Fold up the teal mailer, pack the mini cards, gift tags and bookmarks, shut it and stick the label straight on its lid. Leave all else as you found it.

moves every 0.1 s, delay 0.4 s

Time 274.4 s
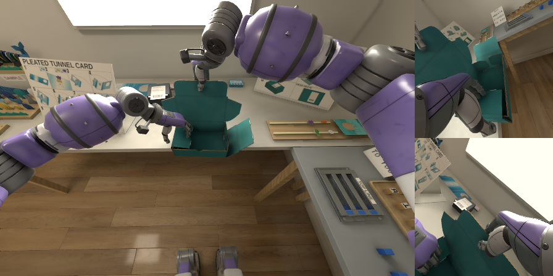C553 R495575359499600502465498594000t520546621i522560627m504553624r488548621e573536307 L470615336495600497410494458066t515493624i521413625m504412625r488412621e401561274

hold
Rm502489493r501499500
Rt502529482m502488493 Lt500499500i500501500r500501500
R499506498t503532478i498481493m501486492 L500501501500503500500t500495500i500505500m500505500r500505500
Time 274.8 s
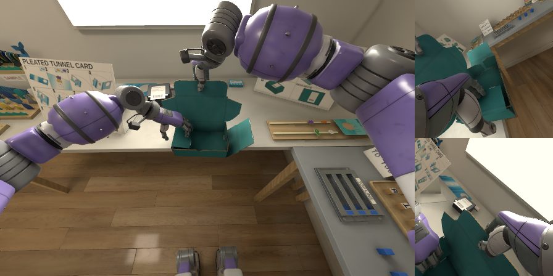C553 R495575359499600502465498594000t519546621i522560627m502553624r487548621e573536307 L469615337497600499403497474066t515493624i521413625m504411625r488412621e403562276

R499506497t503533478r500498499 L499502502500506500500
R499505495m497483490 L499503502500508499500t500495500i500505500m501505500r500505500
R499505494t501532479 L498503502500510499500t500496500i500505500m500505500r500505500
R499505494r500499499 L498503502500511499500t500496500i500505500m500505500r500505500
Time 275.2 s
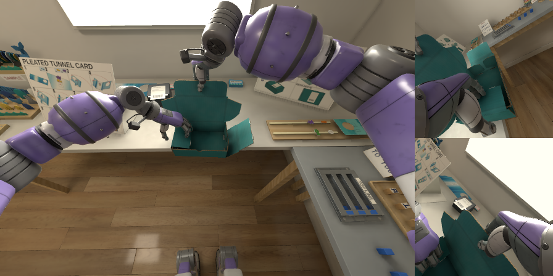C553 R495575359499600502465498594000t521547621i522559627m508554624r488548621e574536306 L469616337497600499403497476064t515492624i521415625m503413625r488414621e403562276

R500505494i500480492m500485491 L498503503500511499500t500496500i500505500m500505500r500505500
R500505495m500485492 L500504503500509499500t500496500i500505500m500505500r500505500
R500505496 L500507502499506500500t500496500i500505500r500505500
Rt500531479m502488493 L501509501499503500500t500496500i500505500m500504500r500505500
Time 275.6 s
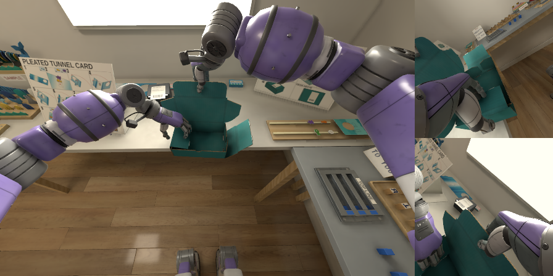C553 R495575358499600502464498593000t521547621i520560627m505553624r488547621e574536306 L469616338499600500401499487054t515487624i521421625m504417625r488420621e405563277

Ri498480492m501487493r501497499 L502510500t500496500i500505500m500504501r500505500
L503510500t500496500i500505500m500504501r500505500
L502511500t500499500i500501500m500500501
Ri497481493m498485491r500500499 L501512500t500493499i500503499m500500499
